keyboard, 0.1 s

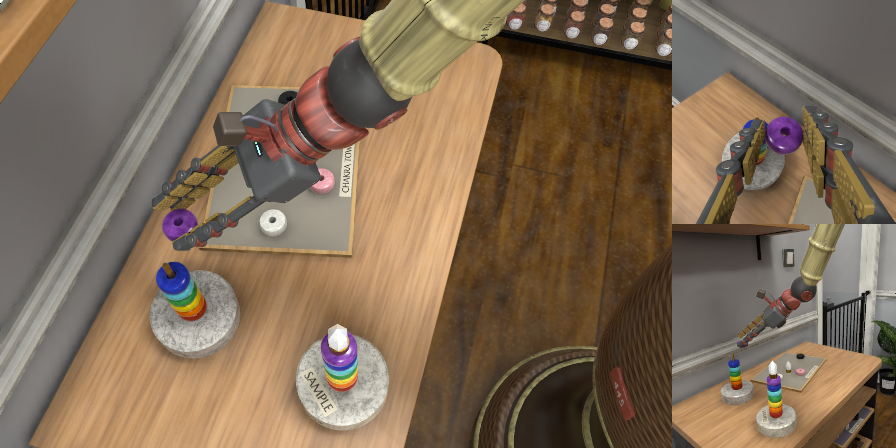R -199 617 362, -77 62 -15, -34 -20 92, 40. Camera 830, -3 87 49, 100 4 0

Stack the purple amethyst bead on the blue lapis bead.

> a5 s9 q1 x9
